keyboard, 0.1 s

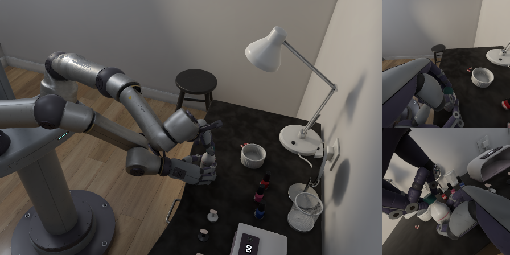R 98 808 729, 64 38 67, 72 0 -70, 35, tips 18 24 137, 25 75 138, 5 76 137, -14 73 134. L 100 733 733, 44 90 0, 10 -5 -99, 19, tips 17 -28 137, 23 -63 138, 5 -64 137, -11 -28 71. Camera 1631, 3 66 75, 100 -5 0

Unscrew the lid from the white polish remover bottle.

R> x15 L> x15
